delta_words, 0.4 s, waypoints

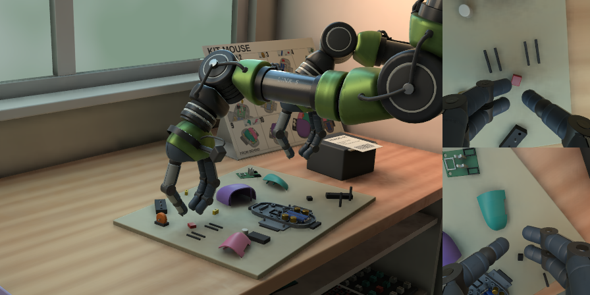R 172 364 1217, 0 100 1, 96 0 28, 15, tips 0 -16 145, 12 15 147, -12 15 146. L -44 408 1006, 0 100 0, -81 0 -59, 11, tips 0 15 146, 12 -14 147, -12 -14 147. Base. Camera 457, 1 29 96, 100 -3 0

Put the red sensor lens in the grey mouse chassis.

R right 0t500500500i500500499m500500500 L down 20 ccw 1 open 1t500500500i500500500m500500500 B500500500
